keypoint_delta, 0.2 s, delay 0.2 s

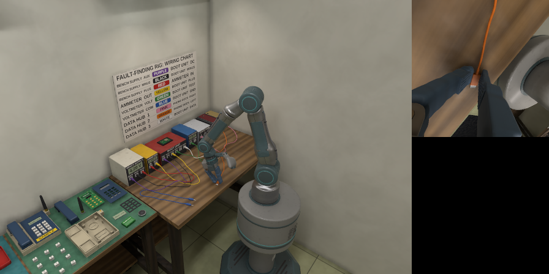R 65 1074 1314, 31 94 -11, 89 -33 -32, 16. Base. Camera 1087, -1 51 86, 100 1 0

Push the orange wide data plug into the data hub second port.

R500504500506498497497500500 B500500500
